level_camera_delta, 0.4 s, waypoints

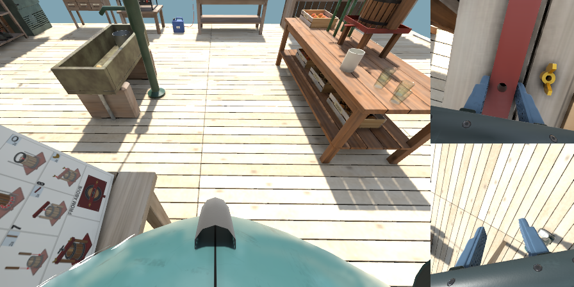R 460 236 229, 0 94 35, 57 28 -77, 52. L -775 518 183, -14 97 21, 99 13 1, 40. Base. Head 0 49. Camera 541, 0 75 66, 100 0 0

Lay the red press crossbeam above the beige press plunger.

R500500500499499499500 L501489501500500500460 B500500500 E499496
